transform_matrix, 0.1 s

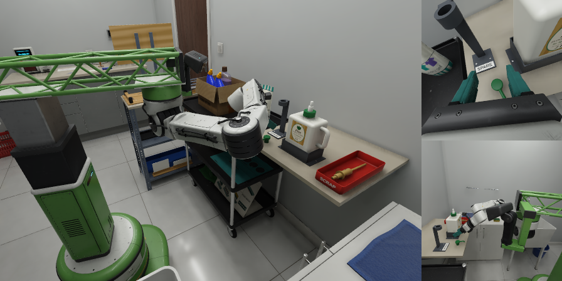R 797 39 111, 76 17 -63, 13 -99 -11, 58. Base. Camera 327 -780 553, 19 84 -51, 97 -24 -3
matrix: 0.641 0.129 0.756 0.797 -0.006 -0.985 0.172 0.039 0.767 -0.115 -0.631 0.111; gripper: 0.058
base: 0.000 0.000 0.000

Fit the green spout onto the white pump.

matrix: 0.573 0.231 0.787 0.792 0.118 -0.973 0.200 0.042 0.811 -0.022 -0.584 0.085
